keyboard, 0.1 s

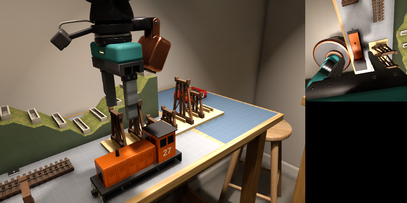R -70 159 386, 0 100 0, -60 0 80, 70. Camera 341, -2 37 93, 100 5 0

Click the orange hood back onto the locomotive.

esc
